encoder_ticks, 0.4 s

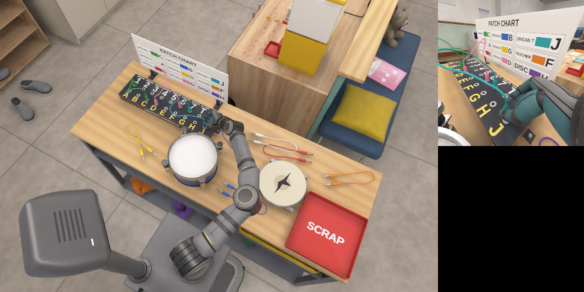R joints 26 81 76 70 -42 35 11, 598 262 98, -28 59 -76, 91 43 0, 9, tips 13 24 104, 13 54 106, 6 36 62. Torso joints 581. Base. Camera 8 -140 1259, 39 22 -89, 48 -88 0
2344,2968,2915,2846,1572,2448,2168,9,13,24,104,13,54,106,6,36,62,581,0,0,2048

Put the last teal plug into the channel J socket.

2252,2786,2765,2889,1468,2423,2310,9,14,24,104,13,54,106,6,36,62,581,0,0,2048
